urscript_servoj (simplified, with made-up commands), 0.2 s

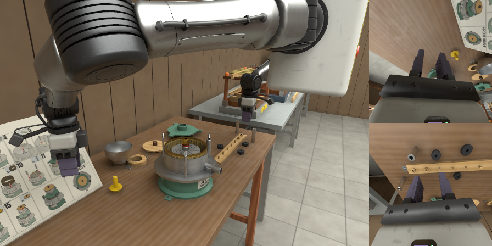R joints 52 72 -96 135 49 -70 62, 270 -305 138, 0 1 -100, -16 99 1, 38. L joints 83 71 -109 95 86 -64 71, 465 484 189, 0 0 -100, 73 -69 0, 30. Torso joints 434. Base. Camera -71 789 505, 50 -79 -34, -84 -54 1
right: servoj([0.9007, 1.2621, -1.6813, 2.3624, 0.8606, -1.2164, 1.0845])
right: rq_move(153)
left: servoj([1.4483, 1.2425, -1.9045, 1.6504, 1.4932, -1.1249, 1.2455])
left: rq_move(175)
set_torso([0.434])
set_base([0.000, 0.000, 0.0000])

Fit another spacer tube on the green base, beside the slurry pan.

right: servoj([0.8405, 1.3494, -1.6926, 2.3327, 0.8162, -1.1204, 1.1121])
left: servoj([1.4487, 1.2421, -1.9045, 1.6495, 1.4926, -1.1255, 1.2454])
